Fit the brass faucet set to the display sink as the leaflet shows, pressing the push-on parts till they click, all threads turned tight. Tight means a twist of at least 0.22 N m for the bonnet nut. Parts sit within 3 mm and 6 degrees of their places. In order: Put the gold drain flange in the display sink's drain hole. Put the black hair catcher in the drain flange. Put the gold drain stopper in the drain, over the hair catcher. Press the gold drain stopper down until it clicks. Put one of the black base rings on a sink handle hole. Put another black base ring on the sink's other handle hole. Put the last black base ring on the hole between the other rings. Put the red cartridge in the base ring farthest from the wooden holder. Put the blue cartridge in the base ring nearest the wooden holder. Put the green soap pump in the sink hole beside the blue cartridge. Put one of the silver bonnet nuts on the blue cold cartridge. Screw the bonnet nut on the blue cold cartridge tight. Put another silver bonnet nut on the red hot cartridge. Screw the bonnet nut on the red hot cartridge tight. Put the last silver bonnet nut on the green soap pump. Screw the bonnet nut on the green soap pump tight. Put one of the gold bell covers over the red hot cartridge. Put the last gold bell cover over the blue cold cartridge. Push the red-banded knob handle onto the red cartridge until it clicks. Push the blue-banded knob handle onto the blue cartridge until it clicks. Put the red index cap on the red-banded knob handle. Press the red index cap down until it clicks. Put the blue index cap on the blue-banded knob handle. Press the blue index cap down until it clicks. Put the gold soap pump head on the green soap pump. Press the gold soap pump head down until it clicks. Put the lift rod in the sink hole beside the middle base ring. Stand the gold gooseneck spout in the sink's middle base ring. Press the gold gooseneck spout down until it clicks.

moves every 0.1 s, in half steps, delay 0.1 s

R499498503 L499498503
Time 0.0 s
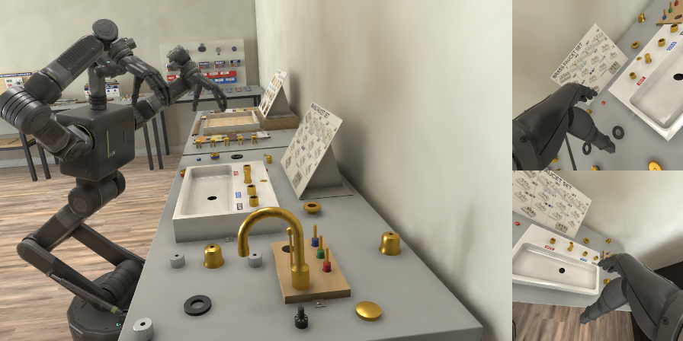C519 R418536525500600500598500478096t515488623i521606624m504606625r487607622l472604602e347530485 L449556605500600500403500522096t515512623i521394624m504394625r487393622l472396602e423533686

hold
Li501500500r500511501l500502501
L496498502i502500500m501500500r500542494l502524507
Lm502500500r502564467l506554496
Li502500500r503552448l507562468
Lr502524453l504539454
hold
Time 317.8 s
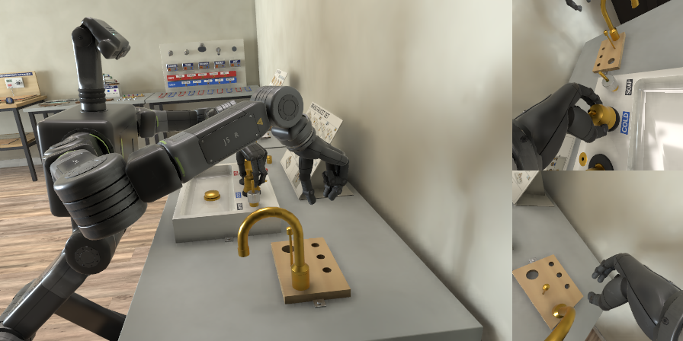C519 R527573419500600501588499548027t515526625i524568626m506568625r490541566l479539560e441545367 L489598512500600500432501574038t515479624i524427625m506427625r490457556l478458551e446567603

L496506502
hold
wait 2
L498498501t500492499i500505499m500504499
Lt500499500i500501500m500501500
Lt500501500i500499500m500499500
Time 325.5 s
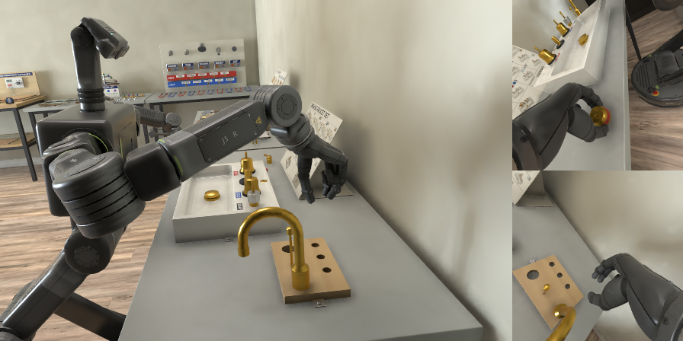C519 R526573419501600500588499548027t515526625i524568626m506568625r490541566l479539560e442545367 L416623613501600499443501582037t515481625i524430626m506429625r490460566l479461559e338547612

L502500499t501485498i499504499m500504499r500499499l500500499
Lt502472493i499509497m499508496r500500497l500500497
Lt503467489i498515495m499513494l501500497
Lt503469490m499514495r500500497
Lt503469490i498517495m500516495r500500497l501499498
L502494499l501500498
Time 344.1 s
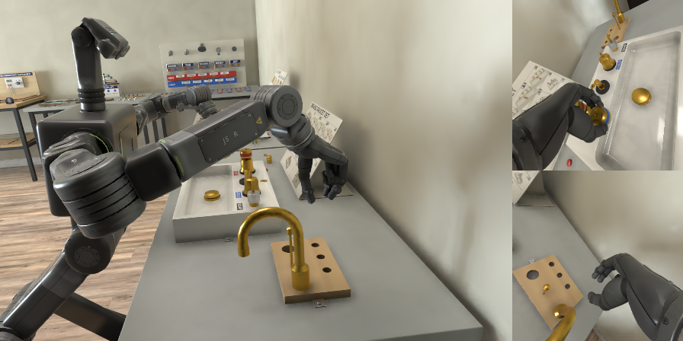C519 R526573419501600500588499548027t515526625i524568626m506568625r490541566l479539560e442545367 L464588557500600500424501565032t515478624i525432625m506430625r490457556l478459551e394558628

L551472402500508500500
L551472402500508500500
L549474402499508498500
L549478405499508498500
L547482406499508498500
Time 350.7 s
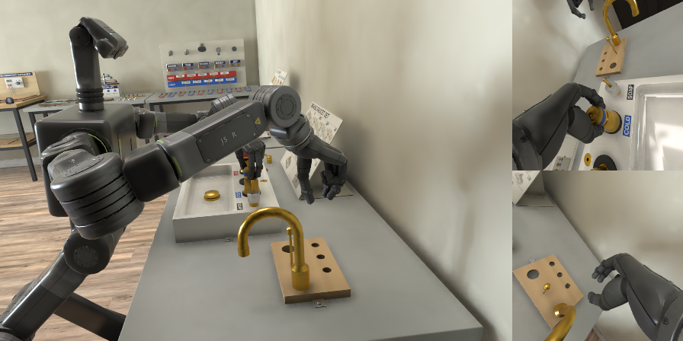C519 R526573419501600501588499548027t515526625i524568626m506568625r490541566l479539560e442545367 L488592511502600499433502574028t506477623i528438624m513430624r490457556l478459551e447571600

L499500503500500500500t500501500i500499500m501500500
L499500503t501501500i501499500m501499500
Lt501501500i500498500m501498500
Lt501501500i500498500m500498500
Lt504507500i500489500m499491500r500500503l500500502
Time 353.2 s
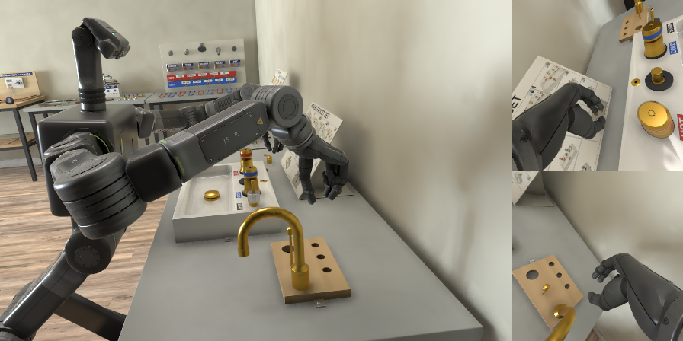C519 R527573419500600501588499548027t515526625i524568626m506568625r490541566l479539560e441545367 L508591572501600499433501574013t516465622i523437624m506436623r490460565l478461559e425568618

L482526610
L479532612501498502500e461494517
L477536608e466494514
L477546599e472500511
L480554588
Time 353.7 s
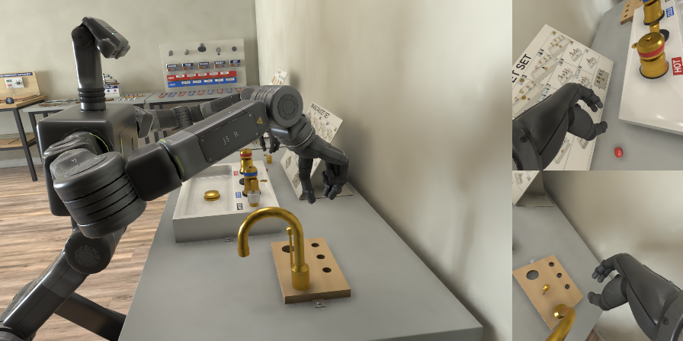C519 R526573419501600501588499548027t515526625i524568626m506568625r490541566l479539560e441545367 L504599601500600499432501573027t515474624i523432625m506432625r490459566l479461560e415568622

L485554565503500501500
L491546537
L495534516
L498522505
L498512501
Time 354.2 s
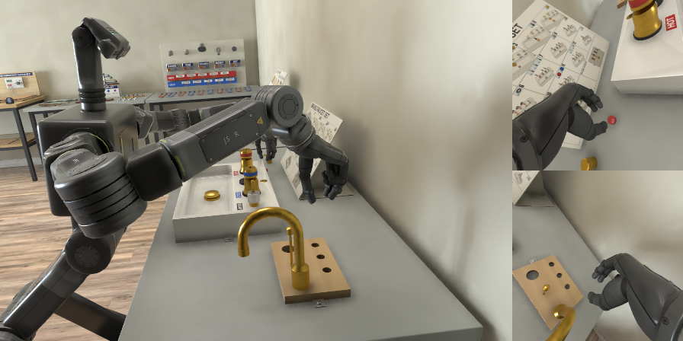C519 R527573420500600500588499548027t515526625i524568626m506568625r490541566l479539560e442545367 L501612616500600500432500573027t515474624i523432625m506432625r490459566l479461560e412570623

L497506499
hold
L499498498
hold
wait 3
L500496496
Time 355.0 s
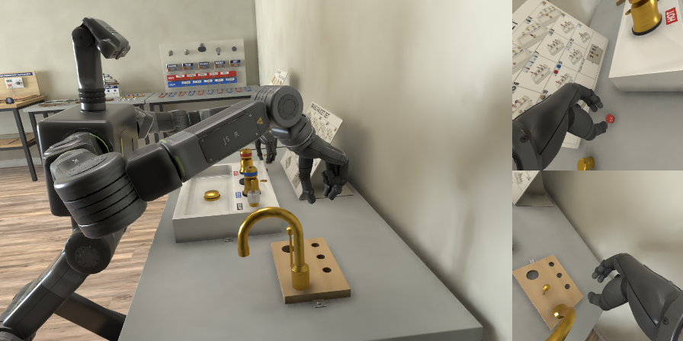C519 R526573419500600500588499548027t515526625i524568626m506568625r490541566l479539560e442545367 L501615616500600500432500573027t515474624i523432625m506432625r490459566l479461560e412571623

hold
hold
hold
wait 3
L496516500
L496534500
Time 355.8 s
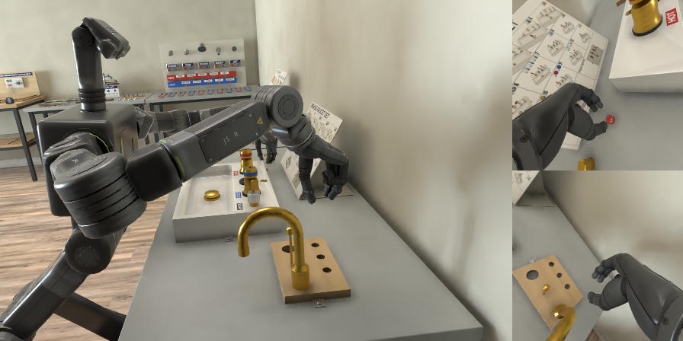C519 R526573419500600500588499548027t515526625i524568626m506568625r490541566l479539560e442545367 L501615615500600500432500573027t515474624i523432625m506432625r490459566l479461560e412571623

L496542500
L497536499
L497528499
L497518499
L497506499
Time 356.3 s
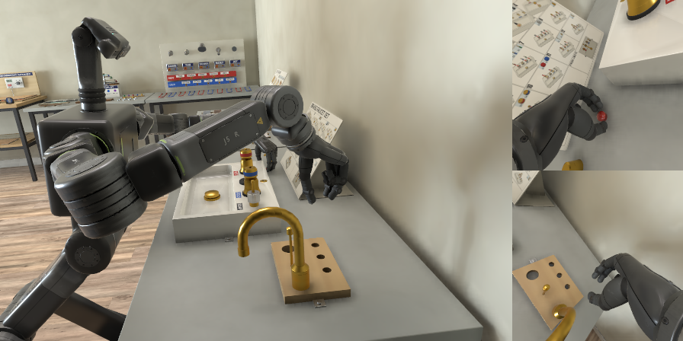C519 R527573420500600500588499548027t515526625i524568626m506568625r490541566l479539560e442545367 L501624616500600500432500573027t515474624i523432625m506432625r490459566l479461560e411574622

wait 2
Lt500501500
hold
Lt500495500i500504500m500505500
hold
L497502499m500505500
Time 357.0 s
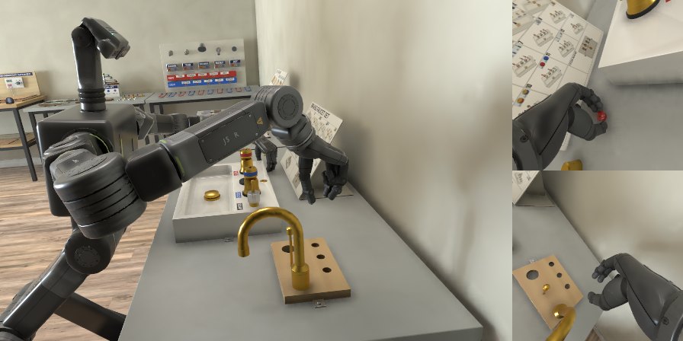C519 R526573419500600500588499548027t515526625i524568626m506568625r490541566l479539560e442545367 L501624616500600500432500573025t515474624i523433625m506434625r490459566l479461560e411574622

Lt500495500i500504500m500505500
Lt500495500m500505500
Lt500495500i500504500m500505500
L499504498t500499499i500504500m500500499
Lt500499499i500504500m500499499
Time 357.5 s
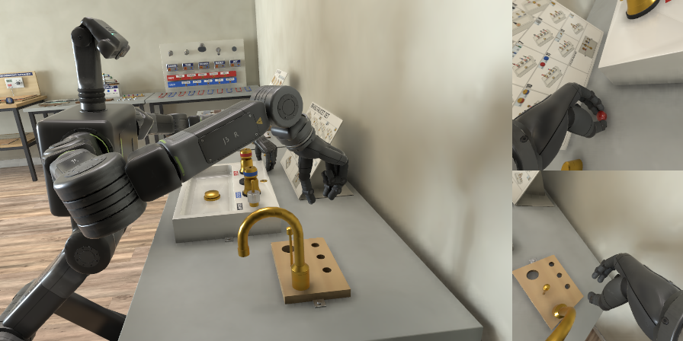C519 R526573419501600500588499548027t515526625i524568626m506568625r490541566l479539560e442545367 L501624616500600500432500573017t515471625i523439625m506440626r490459566l479461560e411574622

Lt501494499i500500499m500503499
Lt501488498i500501499m500505499r500500498l500500498
Lt501487497i500502499m500506498r500500497
Lm500505498l500500497
Li499504499r500500497
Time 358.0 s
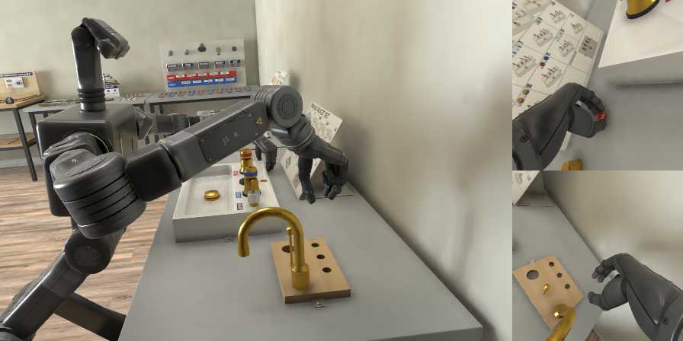C519 R526573419501600500588499548027t515526625i524568626m506568625r490541566l479539560e442545367 L501624616500600500432500573015t515469625i524439625m506440625r490460564l479461558e411574622

Lr500500497l501500498
L498492496l501499498
L498470496r500500497l501499498
L497438495l500500498
L495410487
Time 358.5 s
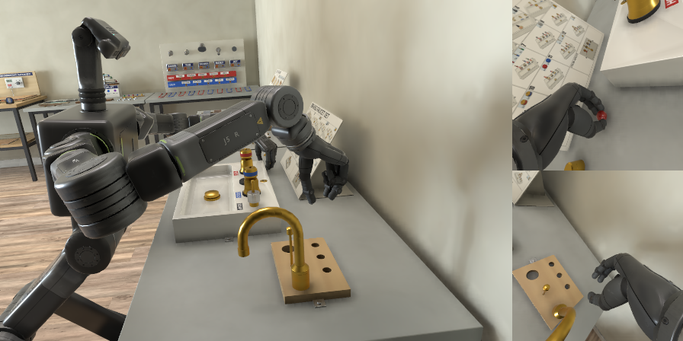C519 R527573420500600500588499548027t515526625i524568626m506568625r490541566l479539560e442545367 L501621615500600500432500573015t515469624i524439625m506440625r490460560l479460554e411574622

L489398472r500499497l500500498e494462510
L485396456
L479406441
L477416428r499499499l500499499
L473426417
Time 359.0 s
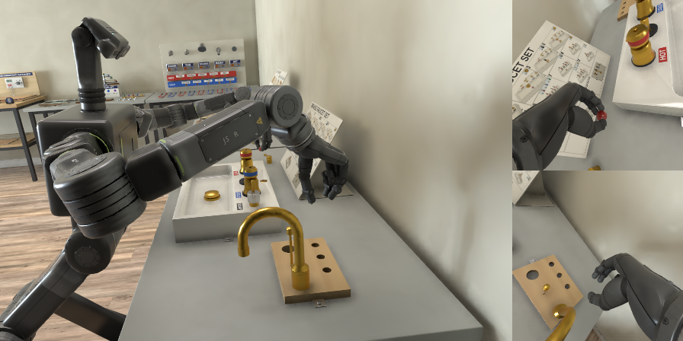C519 R526573419500600500588499548027t515526625i524568626m506568625r490541566l479539560e441545367 L498596605500600501432500573015t515469624i524439625m506440625r491459557l479460552e409566625

L471438409
L468446404t500490498m500506498r500499499l500499499
L467452402
L467458402
L468466404
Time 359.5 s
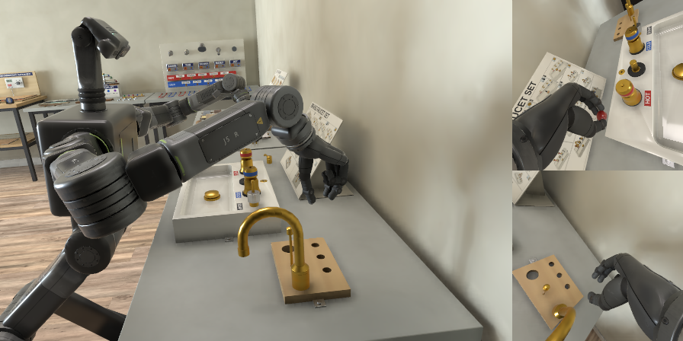C519 R526573419500600500588499548027t515526625i524568626m506568625r490541566l479539560e442545367 L490582580500600501432500573015t515469625i524439625m506440626r490458556l478458551e409562625

L473476417
L479488436
L484498458
L490504478
L494508489
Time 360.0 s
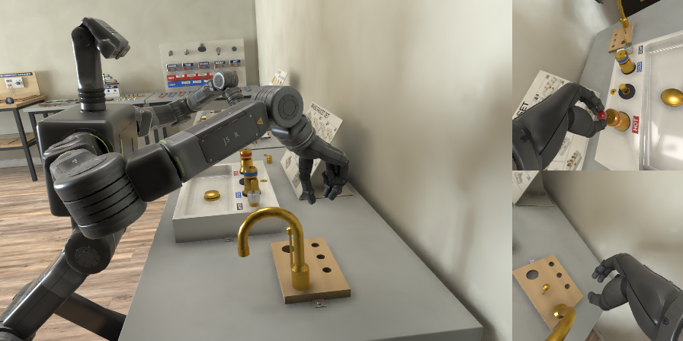C519 R527573419500600501588499548027t515526625i524568626m506568625r490541566l479539560e442545367 L484578563500600500432500573015t515469625i524439625m506440626r490457556l478458551e413562624

L497508495
Le496494502
hold
hold
hold
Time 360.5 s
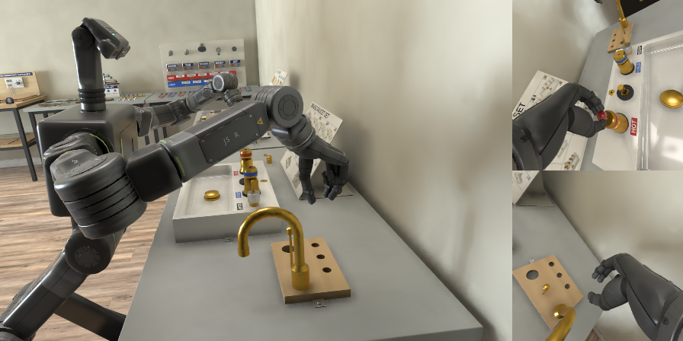C519 R526573419500600501588499548027t515526625i524568626m506568625r490541566l479539560e442545367 L484579562500600500432500573015t515469625i524439625m506440626r490457556l478458551e413562624

hold
hold
L496500502
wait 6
L500500500
L500504500m499507497
L500508500
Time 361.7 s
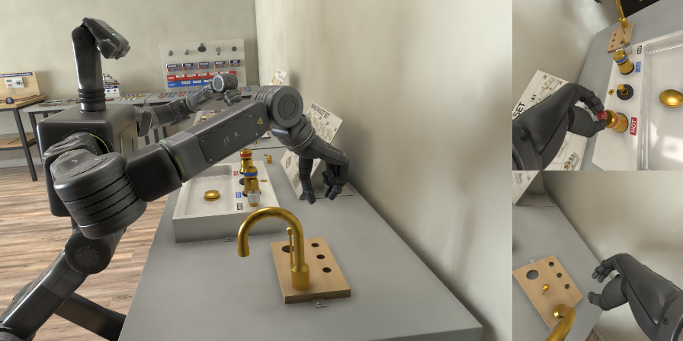C519 R526573419500600501588499548027t515526625i524568626m506568625r490541566l479539560e442545367 L484580563500600500432500573015t515469625i524439625m506440626r490457556l478458551e413562624

L500510500
L500510500
L498506501
L497504499
L497504499
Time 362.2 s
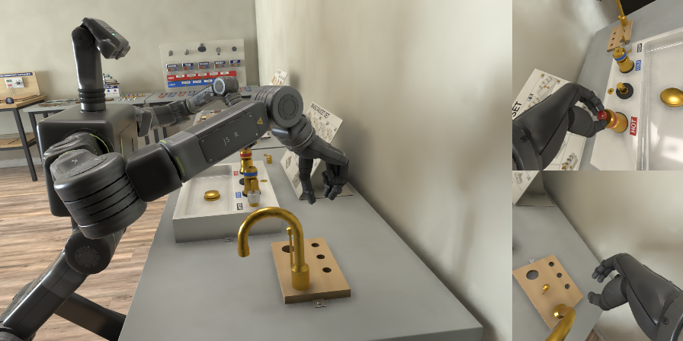C519 R527573419500600501588499548027t515526625i524568626m506568625r490541566l479539560e442545367 L485583563500600500432500573015t515469625i523439625m506441625r490457556l478458551e412563624

L497504499
L498504501
L498506501
hold
hold
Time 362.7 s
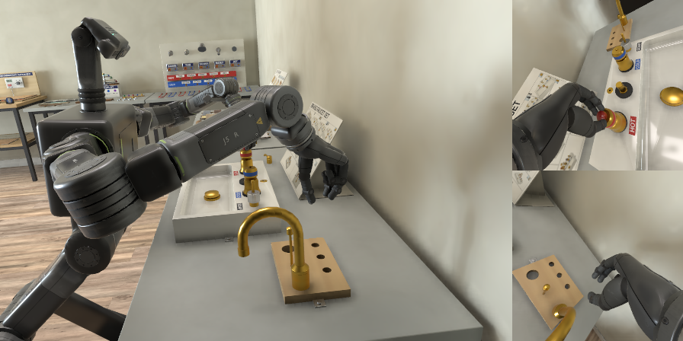C519 R526573419501600500588499548027t515526625i524568626m506568625r490541566l479539560e442545367 L484584563500600500432500573014t515470625i523439625m506441625r490457556l478458551e412563624

Lt500492498i500502499m500504498
Lt500497500i500501500m500502500
Lt500501500i500499500m500499500
Lt500501500i500498500m500499500
Lt500502500i500498500m500498500
Lt500502500i500497500m500497500
Lt500505499i500494500m500493500r500501502l500501501
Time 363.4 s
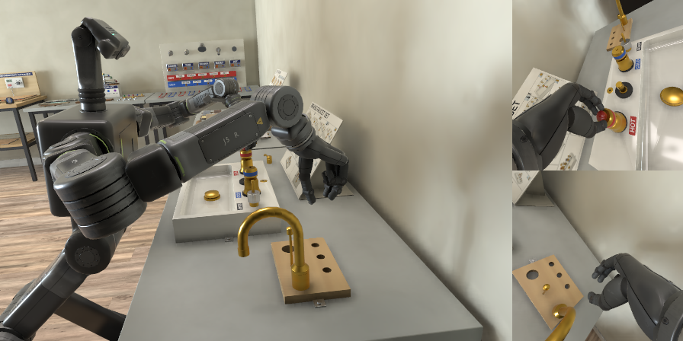C519 R526573419500600501588499548027t515526625i524568626m506568625r490541566l479539560e442545367 L485584563500600500432500573018t515472625i524438625m506440625r490457556l478458551e412563624

Lt500503499m500492500r500503503
Lm501492500r500502506l501502505
Lt500499500i500499500r500501504l500501503
L497496499m501499500r500500503l501501506
L499482498m500501500r500500502
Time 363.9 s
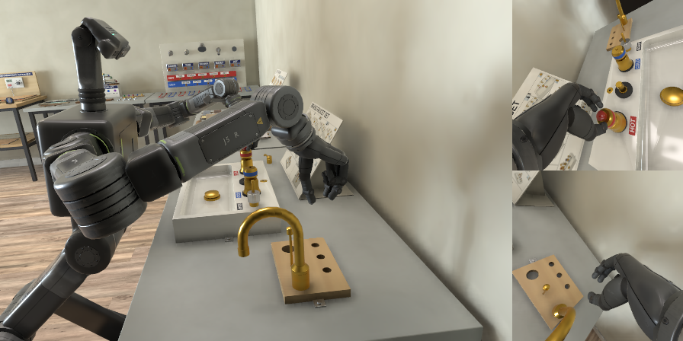C519 R526573419500600501588499548027t515526625i524568626m506568625r490541566l479539560e442545367 L485584563500600500432500573029t515475624i524432625m506430625r490460561l478460555e411563624

L501468497m500502500r500500502l501501504
L510472490r500500502l500500502
L518486483499500498500r500500502l500500501
L517496481r500500502
L513498486r500500502
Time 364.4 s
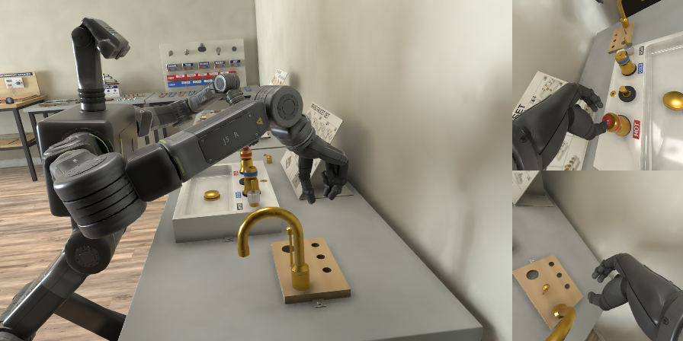C519 R526573419501600500588499548027t515526625i524568626m506568625r490541566l479539560e442545367 L487580561500600500432500573028t515474625i524432625m506432625r490460564l479461559e416563623

L507496492
L503498496
L499502498
L498508501
L498510501
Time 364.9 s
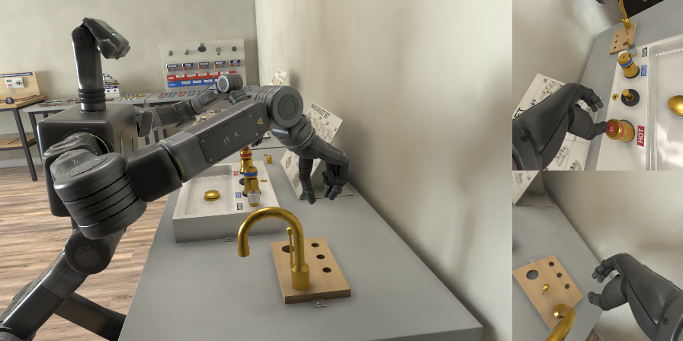C519 R526573419500600501588499548027t515526625i524568626m506568625r490541566l479539560e442545367 L489580558501600500432501573027t515474625i524432625m506432625r490460566l479461559e419564622

L498510501
L497514499
L498518501
L498524501
L501528502498500501500t501500500
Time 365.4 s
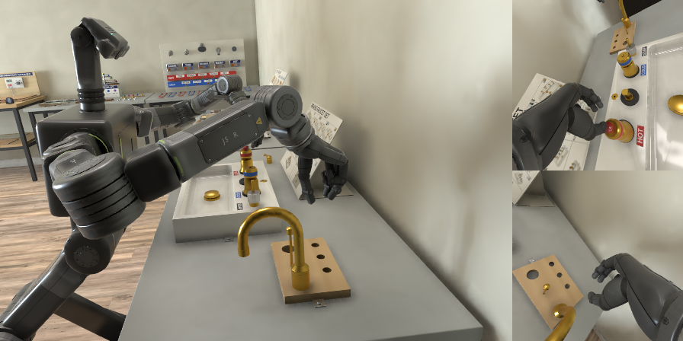C519 R526573419501600501588499548027t515526625i524568626m506568625r490541566l479539560e442545367 L489581558501600500432501573027t514474624i524432625m506432625r490460566l479461559e418564622

L501532502
L501534502
Lt502501501
hold
hold
L500516500
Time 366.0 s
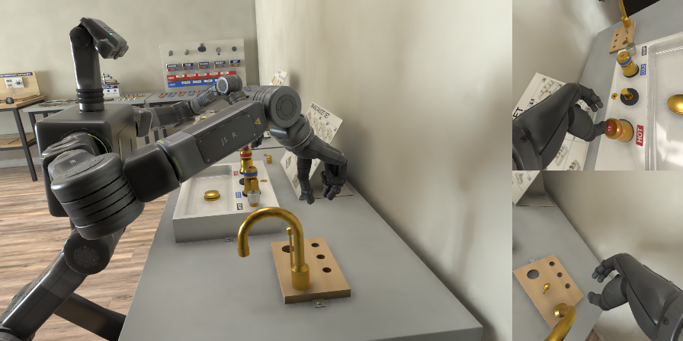C519 R526573419501600501588499548027t515526625i524568626m506568625r490541566l479539560e442545367 L489581558501600500432500573027t514474623i524432625m506432625r490460566l479461559e419564622

L497502499500500500500t501498500i500501500m500502499r500500499
L498498501499500498500t502495499i500503499m500504499r500500497l500500497
L496496502t502494499l501500497
L490480507t501494499i500503500r500500497
L484466520499498498500r500500498l501500498
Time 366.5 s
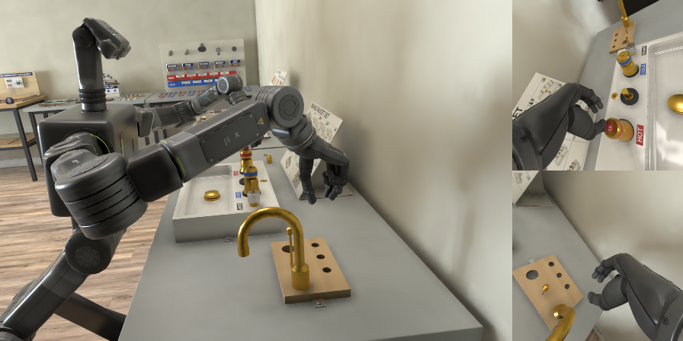C519 R527573419500600500588499548027t515526625i524568626m506568625r490541566l479539560e442545367 L489581559500600500432500573019t515469623i524434624m506435624r490460563l479461557e419564622

L469472549499494498500t500500501i500500501r500500499l500499500
L453490576500492500500t500505501i500498500m500497501r500500502l500500502
L443506592500492500500t499507501i500497500m500496501r500499504l500500502
L441514596500492500500i500497500
L441520596500490500500r500500502l500500502
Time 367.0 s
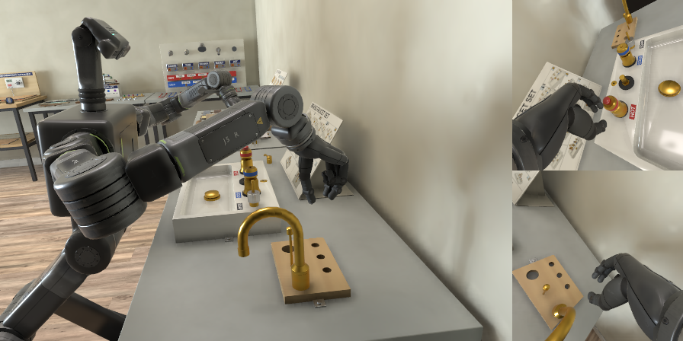C519 R526573419501600501588499548027t515526625i524568626m506568625r490541566l479539560e442545367 L479578575501600500428501569024t515473624i524433625m506433625r490460565l479461558e403560627

L442522593498490501500
L442522591499492503500
L443524595501492502500e406450485
L444524594500492500500e417460481
L443524592500490500500e429468479
